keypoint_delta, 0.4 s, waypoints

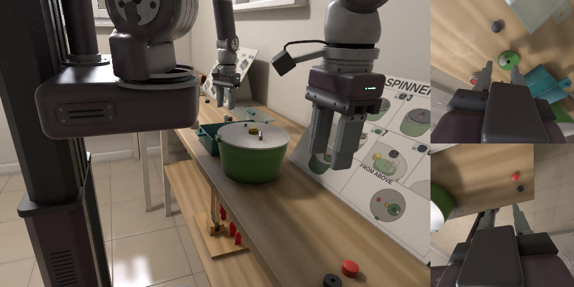R 176 173 379, 1 100 0, 27 0 -96, 45. L 46 279 1036, 0 100 0, 78 0 -62, 42. Base. Camera 364, 1 39 92, 100 -2 0

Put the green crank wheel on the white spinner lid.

R500500500 L501544497 B500500500
